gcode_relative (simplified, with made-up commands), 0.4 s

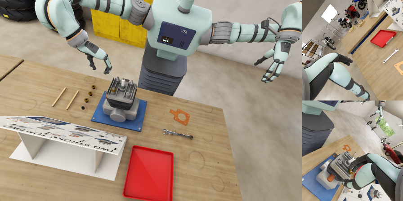R 484 -287 279, 0 0 -100, -1 100 0, 32, tips 13 17 105, 20 62 106, 5 62 106. L 392 329 397, 0 0 -100, -100 0 0, 81, tips 13 10 103, 18 -89 104, 3 -90 105. Base. Camera 868 -106 665, -60 8 -79, -14 97 20

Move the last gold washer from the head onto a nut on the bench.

T1 G91 G1 X27.1 Y54.5 Z-24.2 A-0.3 B0.3 C-0.4 S32.2
T2 G91 G1 X0.1 Y0.7 Z-0.2
